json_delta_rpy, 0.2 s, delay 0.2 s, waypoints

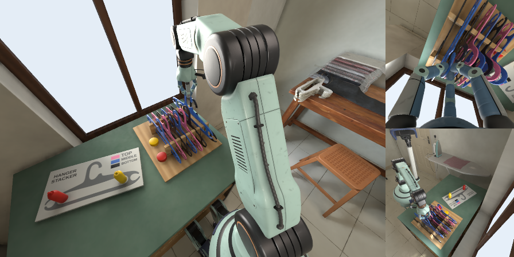R 521 -175 254, -1 -6 -100, 2 100 -6, 1, tips 0 -11 146, 6 4 146, -5 4 146. Base. Camera 40 163 668, 52 -40 -75, -61 -80 0

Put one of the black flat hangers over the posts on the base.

{"arm": {"position": {"x": 0.0, "y": 0.0, "z": 110.0}, "rotation": {"roll": 0.4, "pitch": -0.2, "yaw": 0.0}, "grip": 0.00, "thumb": {"thumb_x": 0.0, "thumb_y": 13.0, "thumb_z": -6.7}, "index": {"index_x": -14.9, "index_y": -9.8, "index_z": -10.4}, "middle": {"middle_x": 14.4, "middle_y": -9.0, "middle_z": -10.3}}, "base": {"forward": 0.0, "left": 0.3, "turn_left": 0.0}}
